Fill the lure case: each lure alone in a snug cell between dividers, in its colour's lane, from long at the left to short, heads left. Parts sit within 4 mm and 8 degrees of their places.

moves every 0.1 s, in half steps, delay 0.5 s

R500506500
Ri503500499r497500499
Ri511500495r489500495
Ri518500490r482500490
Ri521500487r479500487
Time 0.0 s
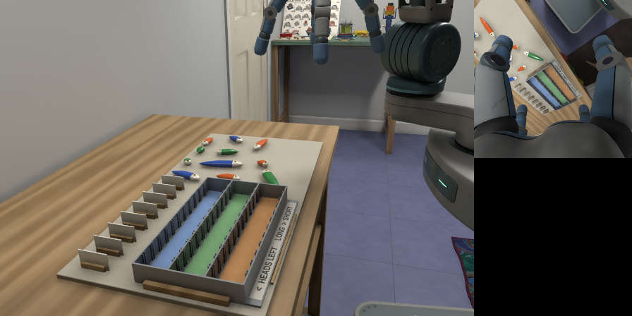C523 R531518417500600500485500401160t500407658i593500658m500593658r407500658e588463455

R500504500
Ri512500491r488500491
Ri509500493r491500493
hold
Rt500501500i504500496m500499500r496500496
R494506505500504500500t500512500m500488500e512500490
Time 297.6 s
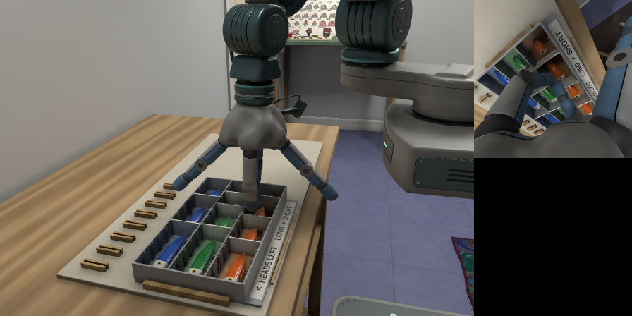C523 R503576394496600497481496402004t500489658i624500638m500512658r376500638e539458430

R507506499t500499500
R504502502m500501500
R503496500
R500486500500500500500
R494478502
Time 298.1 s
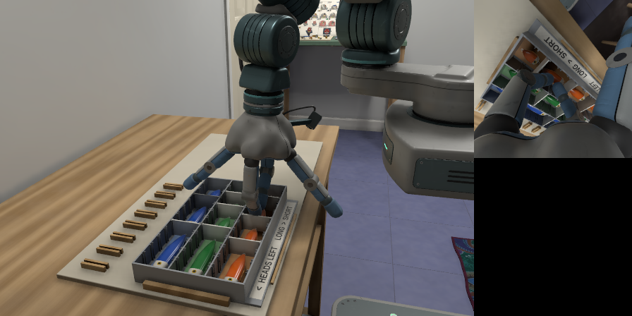C523 R504578394494600498466496406004t500489658i624500638m500511658r376500638e540459429

R484476506
R482484507
R490494503m500499500
hold
R500502500
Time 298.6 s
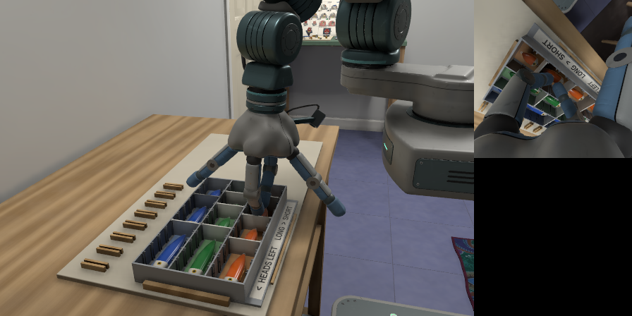C523 R505578394494600498464496407005t500488658i624500638m500512658r376500638e541458430

hold
R500500500
R500490500
R500476500
R501456502
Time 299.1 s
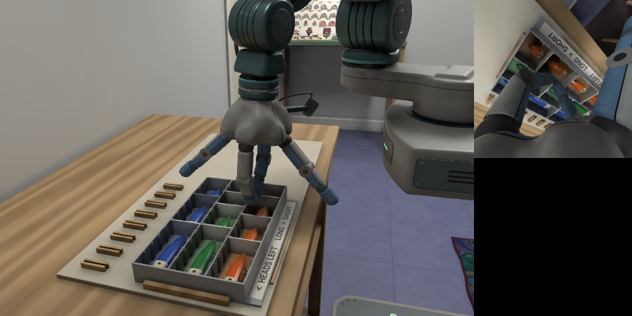C523 R502573395494600498464496407005t500488658i624500638m500511658r376500638e542457432

R504440502t500495500m500506500
R514432507t500483500m500518500
R525432511500498497500t500480500m500527500
R535440517502498496500t500479500
R542454519502496496500
R546474521502496496500
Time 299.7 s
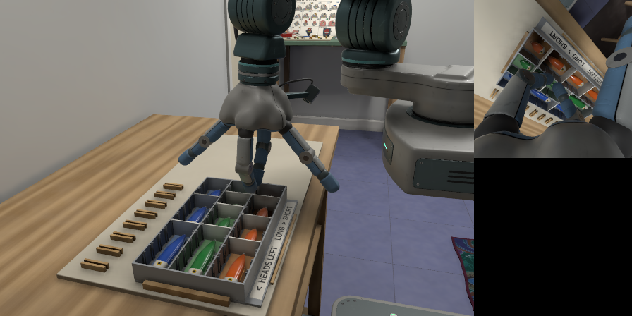C523 R503566395494600498464496407005t500488658i624500638m500511658r376500638e544455435

R548492523502496496500
R549500524502496496500
R548502523500498494500
R545502519500498494500
R538504517502496496500
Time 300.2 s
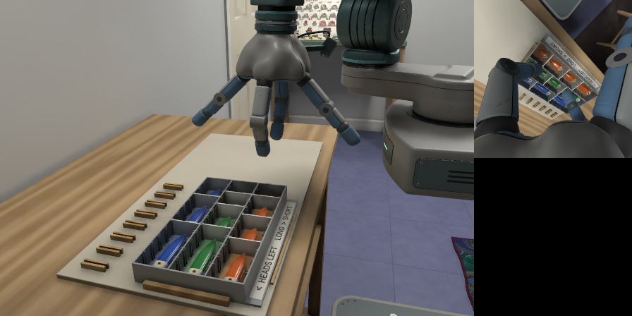C523 R511550399495600498466497406057t500462658i624500638m500538658r376500638e555449445

R529504512
R518502509
R508502504500500497500
hold
hold
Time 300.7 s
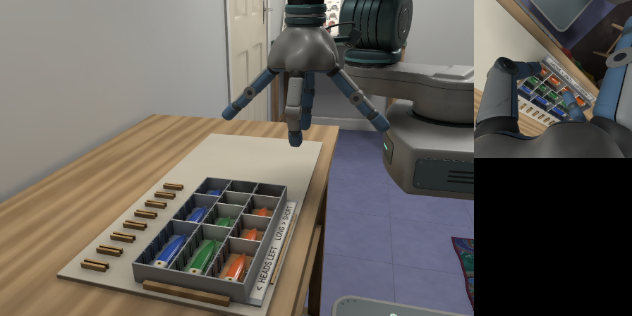C523 R523549405499600499469499405060t500461658i624500638m500539658r376500638e562448453

hold
hold
hold
hold
hold
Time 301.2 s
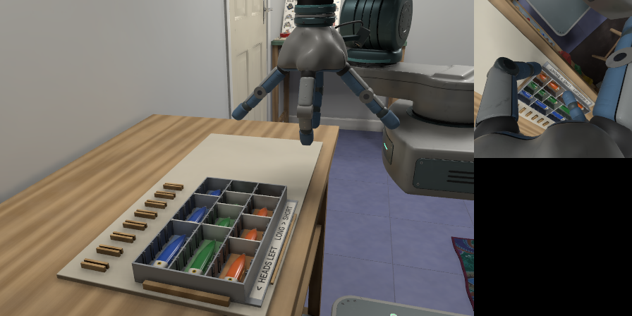C523 R527549406500600500469500405060t500461658i624500638m500539658r376500638e564448455

hold
hold
hold
hold
hold
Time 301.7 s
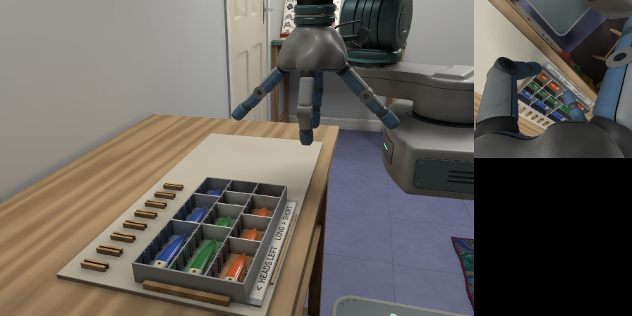C523 R527549406500600500469500405060t500461658i624500638m500539658r376500638e564448455

hold
hold
hold
hold
hold
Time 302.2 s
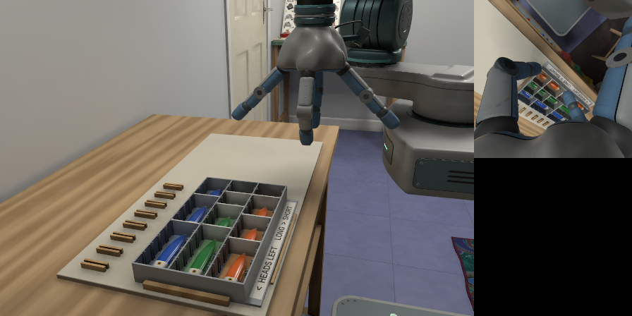C523 R527549406500600500469500405060t500461658i624500638m500539658r376500638e564448455

done
